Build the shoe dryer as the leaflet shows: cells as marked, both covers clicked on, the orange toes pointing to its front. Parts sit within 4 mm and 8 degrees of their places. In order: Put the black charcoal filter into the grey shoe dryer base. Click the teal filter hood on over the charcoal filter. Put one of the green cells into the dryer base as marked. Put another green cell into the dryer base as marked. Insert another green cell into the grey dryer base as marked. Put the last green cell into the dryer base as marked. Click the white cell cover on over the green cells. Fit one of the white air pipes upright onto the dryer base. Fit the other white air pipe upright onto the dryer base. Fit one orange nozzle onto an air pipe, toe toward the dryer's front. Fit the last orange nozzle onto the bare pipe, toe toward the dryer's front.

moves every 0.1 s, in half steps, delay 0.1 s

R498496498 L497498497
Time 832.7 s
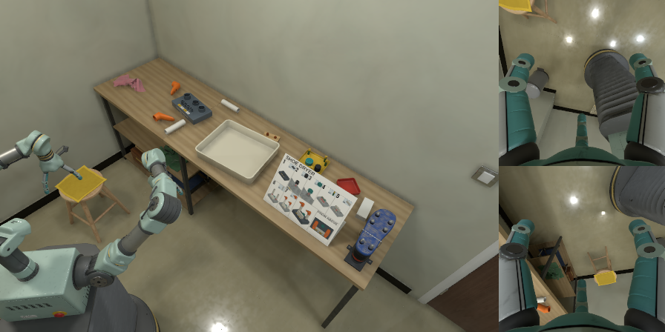C549 R414796467500600500401500489142t500418647i571541647m429541647e437726400 L296790481500600500599500511142t500582647i571459647m429459647e242747437

R498494498 L497494497
R498484498e497488507 L497486497e504490501
R499470496e497474507 L498472498e505476503
R499454496e499458506 L500456498e505460503
R499444496e497448507 L499444496e504450501
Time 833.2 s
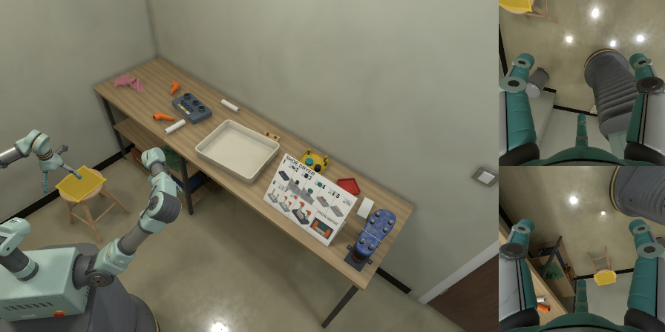C549 R414794467500600500401500489142t500418647i571541647m429541647e437725400 L296788481500600500599500511142t500582647i571459647m429459647e243745437

R497434497e495444505 L499434496e506442501
R497436497e495444505 L497436497e506444501
R498438498e495446505 L498440498e506446501
R498446498e497450507 L498448498e505452503
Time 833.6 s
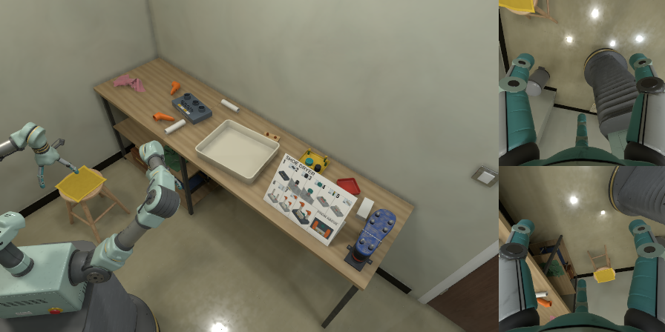C549 R414783467500600500401500489142t500418647i571541647m429541647e437713400 L296777481500600500599500511142t500582647i571459647m429459647e243733437

R498448498e497450507 L498448498e503452503
R497448497e499450506 L497448497e503452503
R499448496e499450506 L497448497e502450502
R499446496e497450507 L499448496e502450502
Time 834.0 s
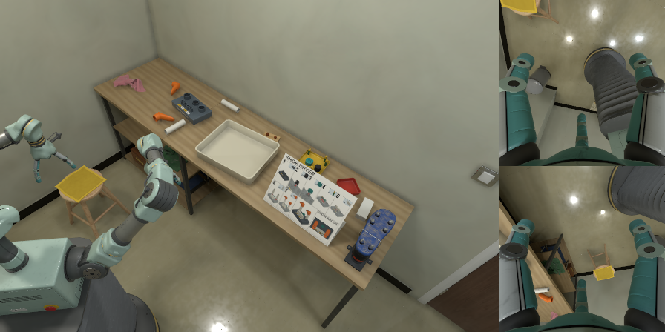C549 R414774467500600500401500489142t500418647i571541647m429541647e437704400 L296768481500600500599500511142t500582647i571459647m429459647e243724437

R499446496e497450507 L499446496e504450501
R497444497e497448507 L499446496e505450503
R497444497e497448507 L497446497e503450503
R498444498e498448509 L497446497e503450503
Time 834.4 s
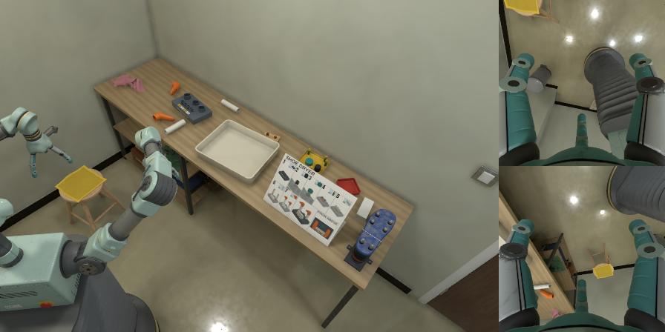C549 R414765467500600500401500489142t500418647i571541647m429541647e437695400 L296759481500600500599500511142t500582647i571459647m429459647e243715437

R498448498e498450509 L497450497e503452503
R498458498e500454510 L497458497e501458506
R497472497e502466510 L498472498e501472506
hold
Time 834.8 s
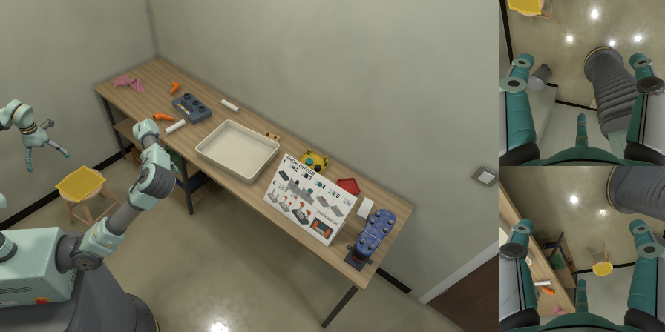C549 R414757467500600500401500489142t500418647i571541647m429541647e437688400 L296751481500600500599500511142t500582647i571459647m429459647e243708437

R499494496
hold
hold
hold
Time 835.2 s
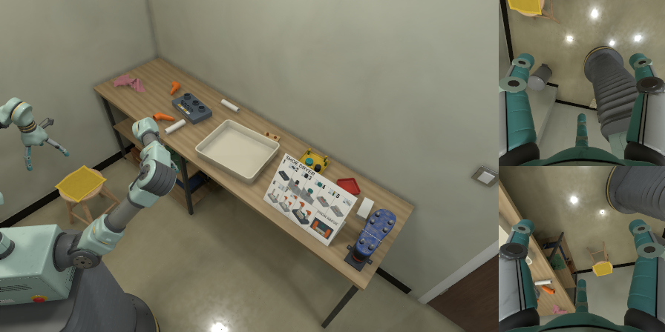C549 R414756467500600500401500489142t500418647i571541647m429541647e438686400 L296750481500600500599500511142t500582647i571459647m429459647e242707437

hold
B500499500
B502496501
L499496496 B504491502
B506485503
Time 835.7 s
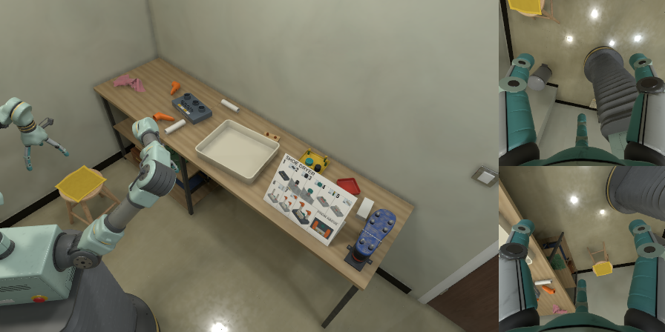C549 R414755467500600500401500489142t500418647i571541647m429541647e439686402 L296750481500600500599500511142t500582647i571459647m429459647e244706438

B508479504
B511473505
B513468506
B515463507
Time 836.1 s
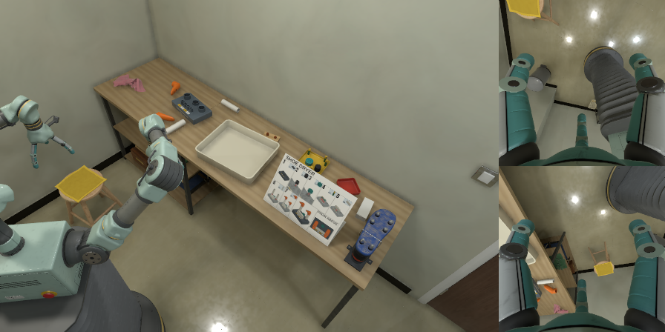C549 R420755472500600500401500488142t500418647i571541647m429541647e445686407 L302750485500600500599500512142t500582647i571459647m429459647e250706441

B516459508
B518455509
B520451510
B522447510
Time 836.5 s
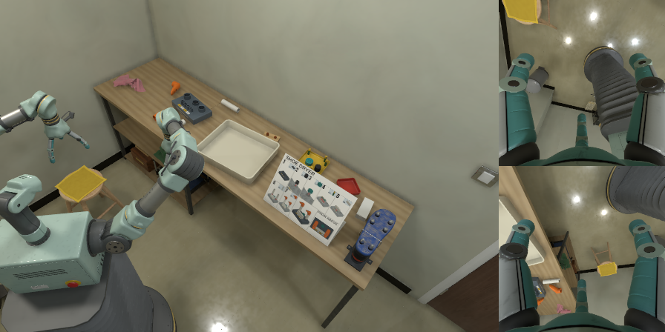C549 R436756485500600500401500485142t500418647i571541647m429541647e465686422 L318750495500600500599500515142t500582647i571459647m429459647e269706450

B523443511
B524441512
B524439512
B525437512
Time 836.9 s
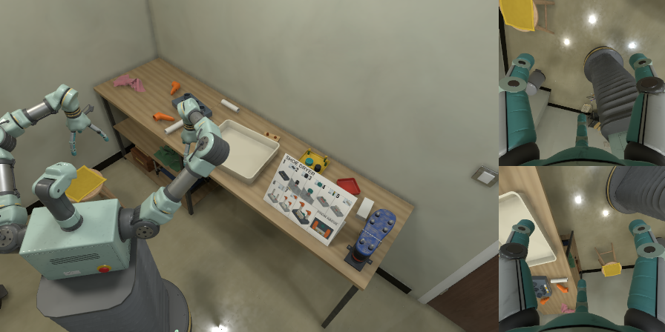C549 R453756499500600500402500482142t500418647i571541647m429541647e481686435 L334750506500600500598500518142t500582647i571459647m429459647e284706458

B526435513
B527435513
B527435513
B526435512
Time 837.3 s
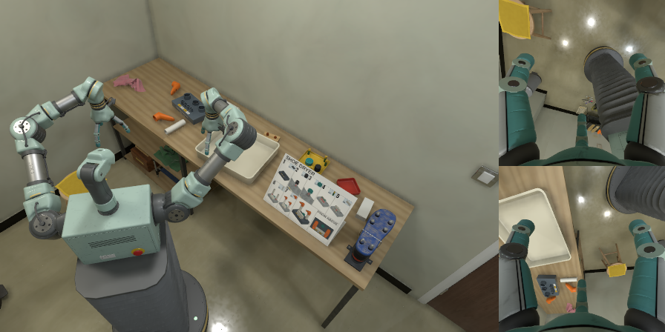C549 R476756520500600500402500478142t500418647i571541647m429541647e509686460 L357750522500600500598500522142t500582647i571459647m429459647e311706474

B526435513
B526436512
B525438512
B524441511
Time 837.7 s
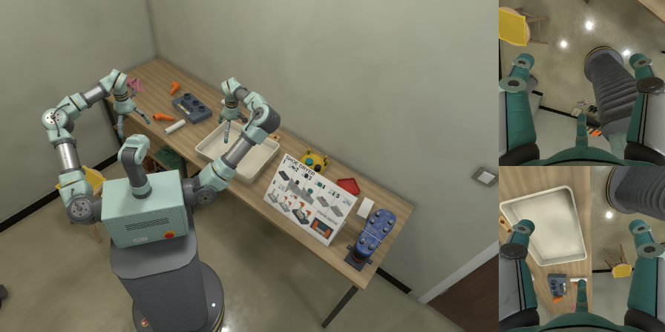C549 R493756538500600500403500475142t500418647i571541647m429541647e526686476 L374750535500600500597500525142t500582647i571459647m429459647e327706484

B523443511
B522446511
B520450510
B519454509
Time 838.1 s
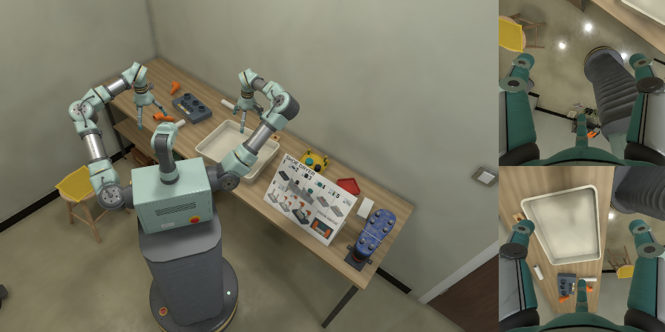C549 R512756558500600500404500472142t500418647i571541647m429541647e549686499 L393750552500600500596500529142t500582647i571459647m429459647e350706500

B517458508
B515462508
B513467507
B511472506
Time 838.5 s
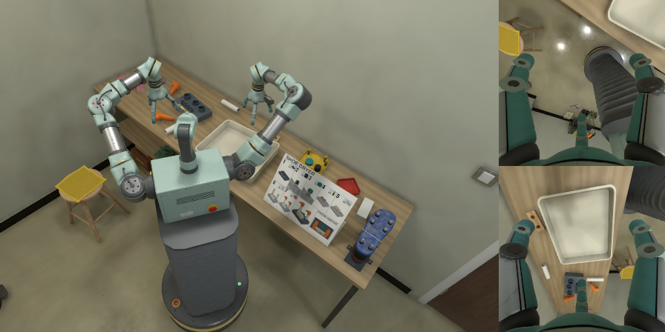C549 R523756571500600500405500469142t500418647i571541647m429541647e559686510 L404750561500600500595500531142t500582647i571459647m429459647e360706507

B509478504
B507484503
B504489502
B502494501
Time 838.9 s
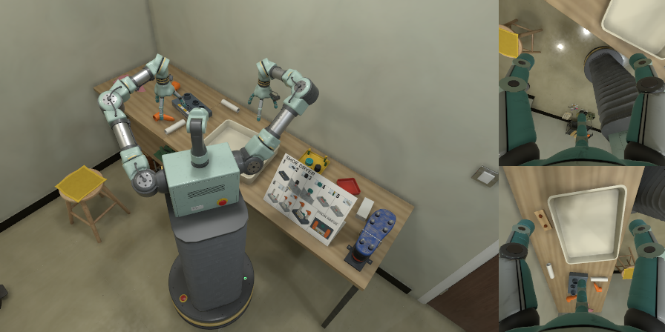C549 R529756578500600499405500468142t500418647i571541647m429541647e566686518 L411750567500600500595500532142t500582647i571459647m429459647e367706512

hold
hold
hold
hold
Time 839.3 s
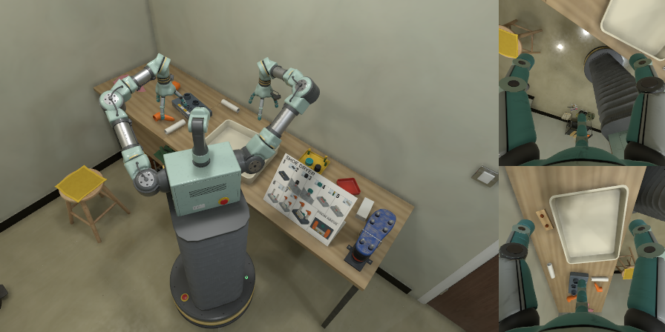C549 R530755579500600500405500468142t500418647i571541647m429541647e567686519 L411750568500600500595500532142t500582647i571459647m429459647e368706513

hold
E496501
E479507
E455515
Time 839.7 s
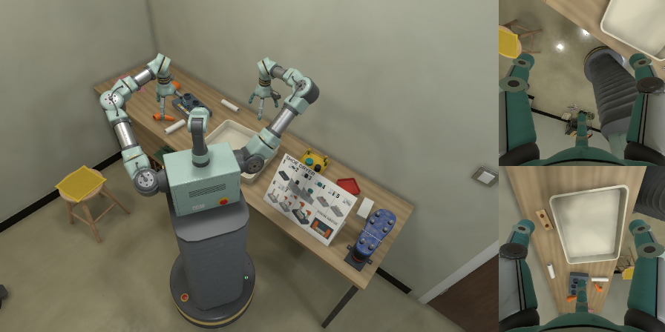C549 R530756579500600500405500468142t500418647i571541647m429541647e567686520 L411750568500600500595500532142t500582647i571459647m429459647e369706514

E439521
E444519
hold
hold
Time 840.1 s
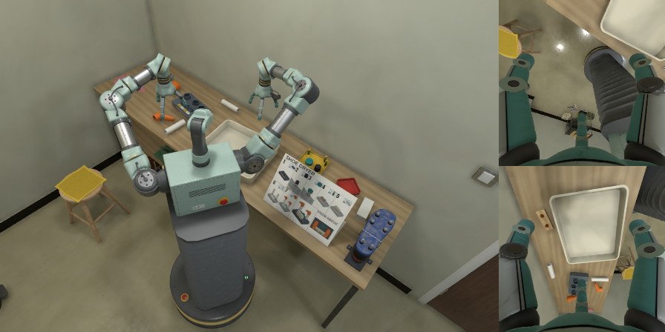C549 R530756579500600500405500468142t500418647i571541647m429541647e567686520 L411750568500600500595500532142t500582647i571459647m429459647e369706514

hold
hold
hold
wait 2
R522508482500494500500t500507500i494496500m506496500
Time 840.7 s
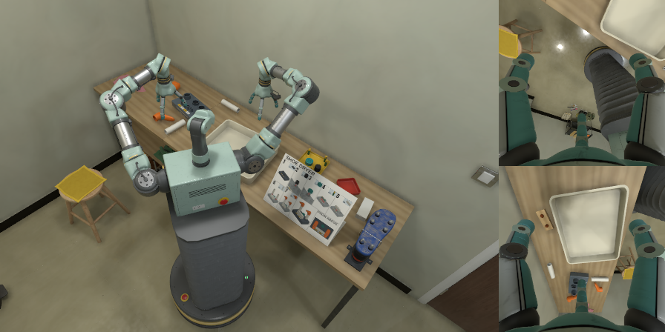C549 R530756579500600500405500468142t500418647i571541647m429541647e567686520 L411750568500600500595500532142t500582647i571459647m429459647e369706514

R546522465500488500500t500512500i490494500m510494500
R575540449500482500500t500511500i490494500m510494500
R592550442500476500500t500509499i491495499m509495499
R602558439500474500500t500506500i491495500m509495500
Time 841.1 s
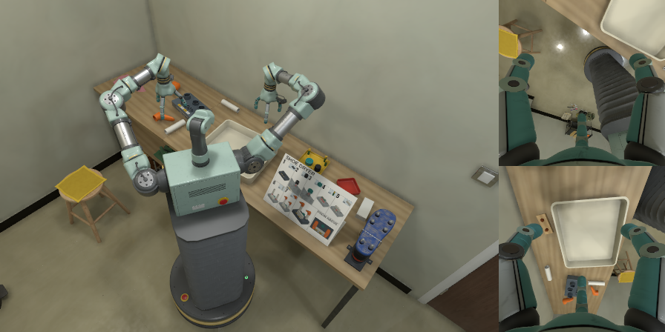C549 R541762573500600500409500459120t500431647i559534647m441534647e578691512 L411750568500600500595500532142t500582647i571459647m429459647e369706514

R602562441500474500500t500505500i490495500m510495500
R601566446499474498500t500505500i490494500m510494500
R600568450499474498500t500507500i490494500m510494500
R601572454501472498500t500508500i490494500m510494500
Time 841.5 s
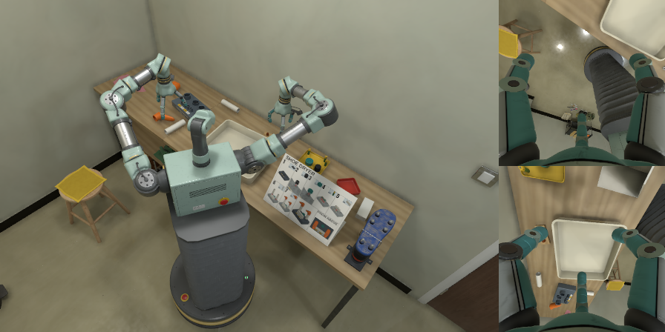C549 R559773563499600500416499445097t500439647i547527647m453527647e590702500 L411750568500600500595500532142t500582647i571459647m429459647e369706514

R602574456501472498500t500508500i490494500m510494500
R603576460499474498500t500508500i490494500m510494500
R604578464499474498500t500509500i490494500m510494500
R602582470499474498500t500509500i495497500m505497500
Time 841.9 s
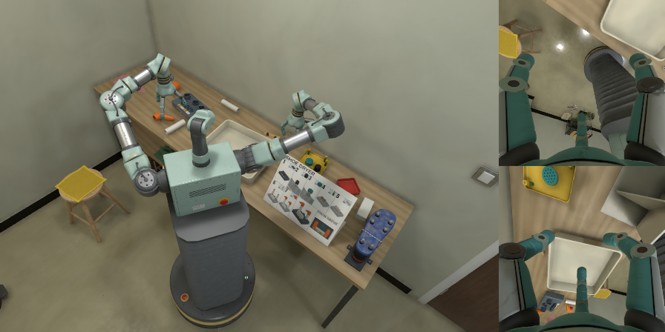C549 R575785558499600500425500434075t500448647i537521647m463521647e594706493 L411750568500600500595500532142t500582647i571459647m429459647e369706514

R601586475499476498500t500511500i495497500m505497500
R599588482499480498500t500512500
R596590486499484498500t500503499i494497498m506497498
R594592493t500512497i482490494m518490494
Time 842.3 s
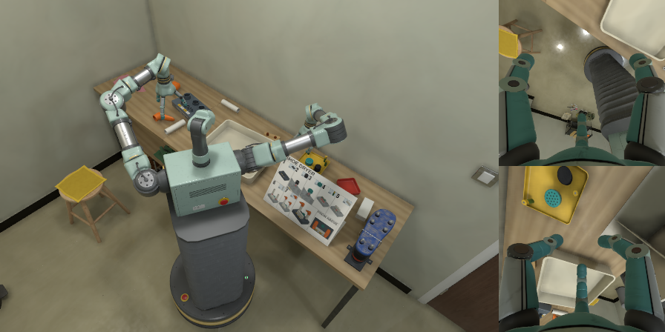C549 R595803554499600500436499423056t500462647i530517647m470517647e598713490 L411750568500600500595500532142t500582647i571459647m429459647e369706514

R591594498501494498500t500504499i496498499m504498499
R588598505t500513498i490494497m510494497
R582600513t500498502i510506503m490506503
R576600521
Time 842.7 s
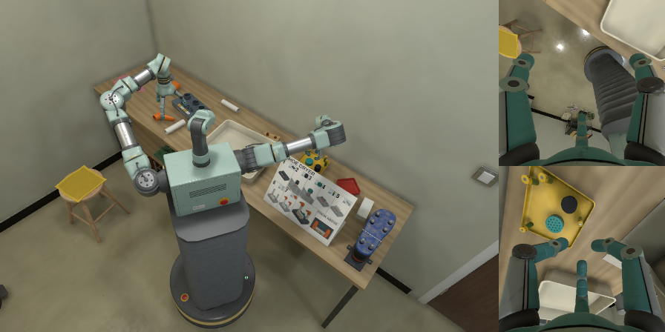C549 R609818554499600500438500422035t500471645i520512644m480512644e600721493 L411750568500600500595500532142t500582647i571459647m429459647e369706514

R565594526
R548578524i504502501m496502501
R532558518t500499500
R515530510
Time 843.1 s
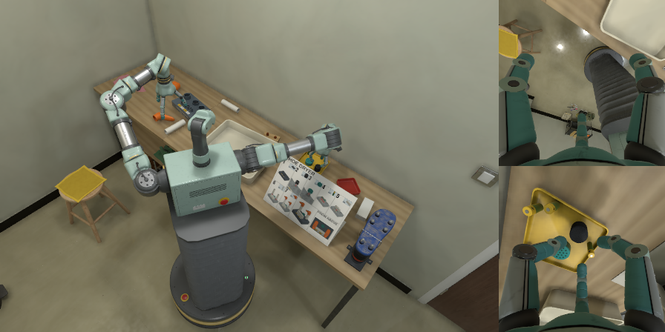C549 R621836559500600500438500422054t500465647i530517647m470517647e601737504 L411750568500600500595500532142t500582647i571459647m429459647e369706514

R505510503
hold
hold
hold
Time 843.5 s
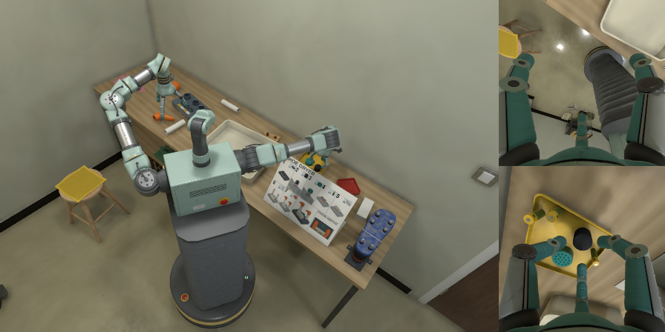C549 R621837560500600500438500422054t500465647i530517647m470517647e600739505 L411750568500600500595500532142t500582647i571459647m429459647e368706513

R499498498
hold
R497506497
R495524495500502500500
R495538495
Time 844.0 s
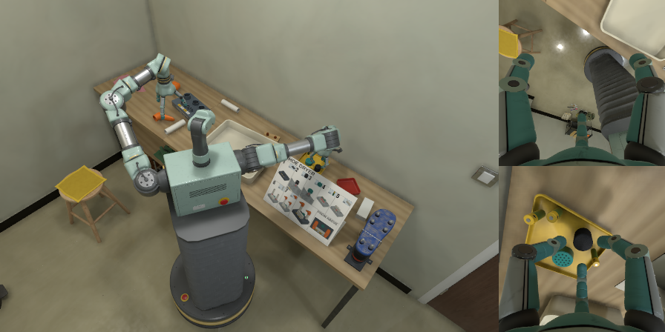C549 R621838560500600500438500422054t500465647i530517647m470517647e600739505 L411750568500600500595500532142t500582647i571459647m429459647e369706514

R497542495
R497536497
R497528497
R497518497
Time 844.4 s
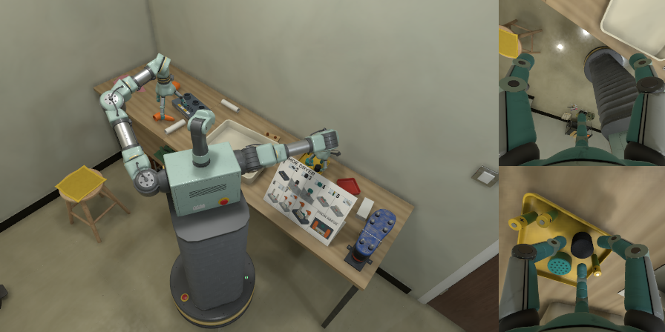C549 R621846560500600500437500422054t500465647i530517647m470517647e600744507 L411750568500600500595500532142t500582647i571459647m429459647e369706514

R499508496
hold
hold
hold
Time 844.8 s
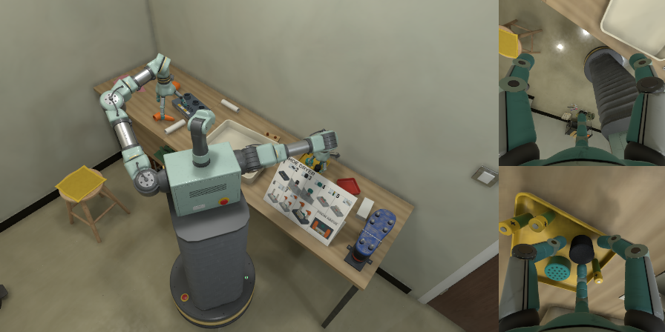C549 R621848560500600500437500422054t500465647i530517647m470517647e600745508 L411750568500600500595500532142t500582647i571459647m429459647e368706514

hold
hold
R497494497
R497492497
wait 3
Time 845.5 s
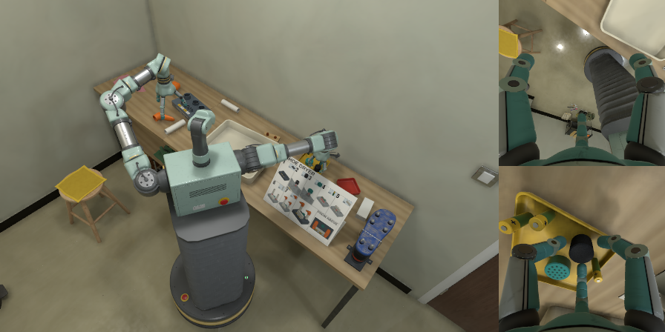C549 R621847560500600500437500422054t500465647i530517647m470517647e600744508 L411750568500600500595500532142t500582647i571459647m429459647e369706514

Rt500504500i497498500m503498500
Rt500506500i495497500m505497500
hold
Rt500506500i495497500m505497500
Rt500506500i495497500m505497500
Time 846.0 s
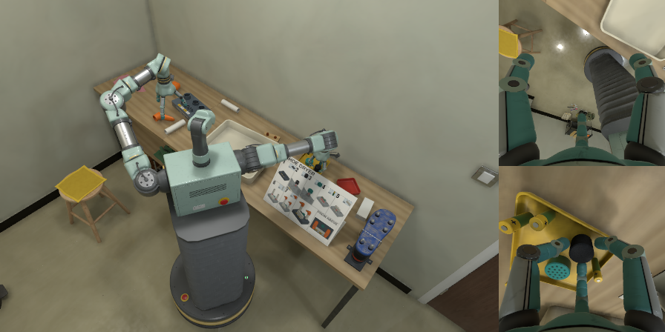C549 R621847560500600500437500422042t500471647i525514647m475514647e600744508 L411750568500600500595500532142t500582647i571459647m429459647e369706514

Rt500506500i495497500m505497500
Rt500506500i495497500m505497500
Rt500501499i499499499m501500499
Rt500511495i486492493m513492493
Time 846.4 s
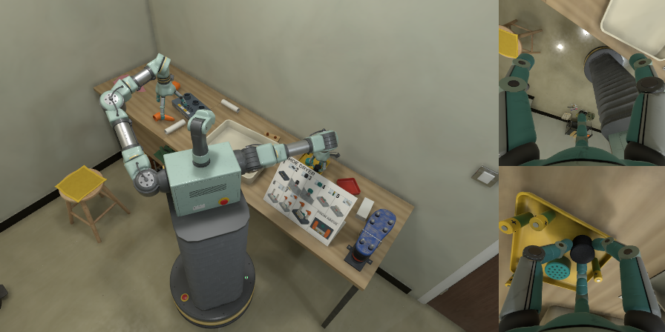C549 R621847560500600500437500422034t500476648i523513648m478513647e600744508 L411750568500600500595500532142t500582647i571459647m429459647e369706514

Rt500522489i473484484m526485484
Rt500530483i464479474m535480475
Rt500527485i467481477m532482478
Rt500521490i473485484m526485485
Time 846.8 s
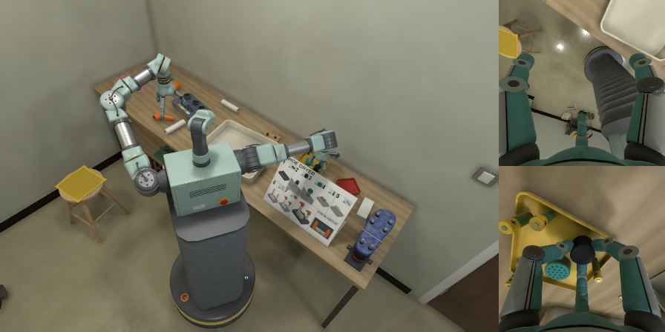C549 R621847560500600500437500422031t500478646i521512646m480512646e600744508 L411750568500600500595500532142t500582647i571459647m429459647e369706514

Rt500519491i474485485m525486486
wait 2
R499486496
R499476496
R499460496
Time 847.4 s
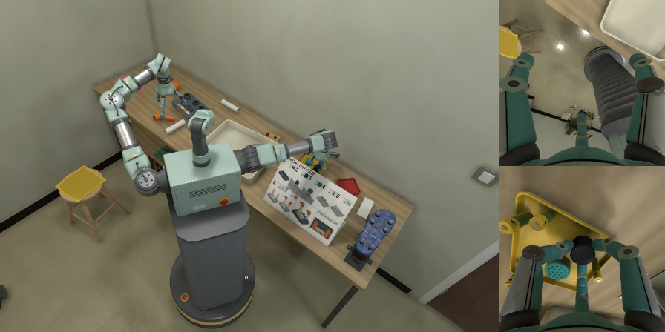C549 R621846560500600500437500422031t500478646i521512646m480512646e600743507 L411750568500600500595500532142t500582647i571459647m429459647e369706514

R498450501
R488440516
R477440537
R460454565
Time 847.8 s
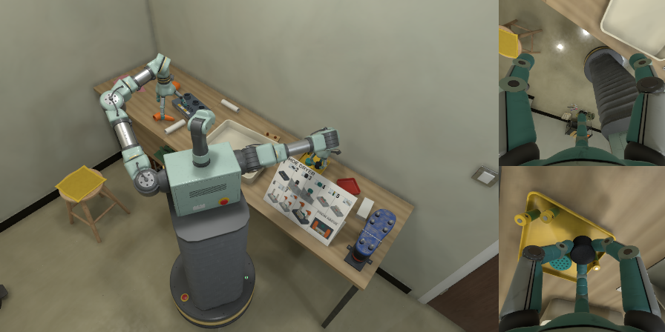C549 R620838561500600500437500422031t500478646i521512646m480512646e600739505 L411750568500600500595500532142t500582647i571459647m429459647e368706514

R444474586
R432480595503500495500
R428474594504502491500
R425458582505502488500
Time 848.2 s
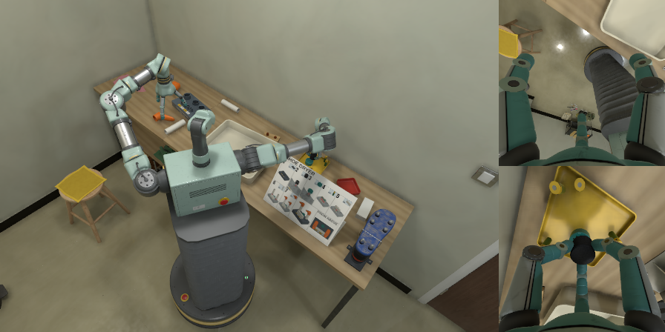C549 R612834574501600500437501422031t500478646i521512646m480512646e599745510 L411750568500600500595500532142t500582647i571459647m429459647e369706514

R428448569506502490500
R439450550504502493500
R455462531504502493500
R473478514
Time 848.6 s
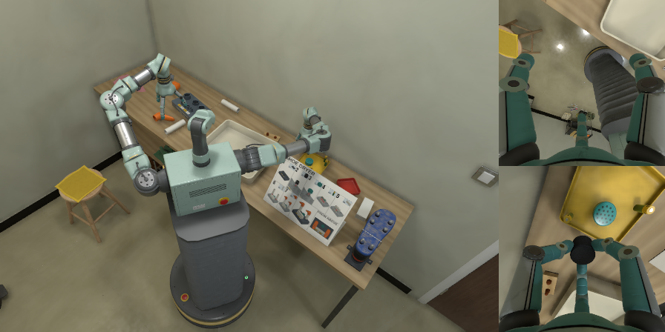C549 R600827587507600503437506423031t500478646i521512646m480512646e596752516 L411750568500600500595500532142t500582647i571459647m429459647e368706513

hold
hold
hold
hold
